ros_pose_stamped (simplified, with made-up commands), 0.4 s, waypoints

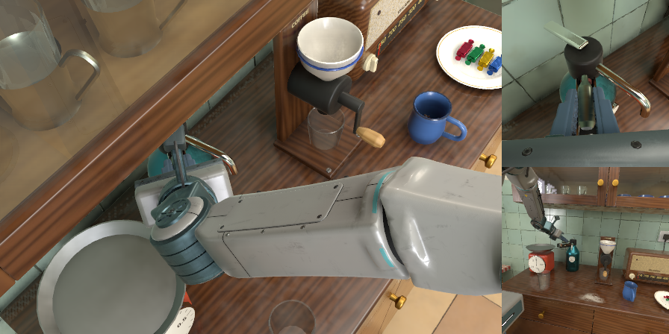R 214 606 1113, 47 67 -57, 82 -57 0, 17. Camera -23 233 1742, 39 39 -84, 63 -78 -7
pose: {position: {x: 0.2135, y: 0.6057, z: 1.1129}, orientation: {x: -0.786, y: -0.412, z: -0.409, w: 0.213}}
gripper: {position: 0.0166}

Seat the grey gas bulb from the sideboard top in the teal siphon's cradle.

pose: {position: {x: 0.2129, y: 0.6041, z: 1.1038}, orientation: {x: -0.787, y: -0.410, z: -0.408, w: 0.215}}
gripper: {position: 0.0000}
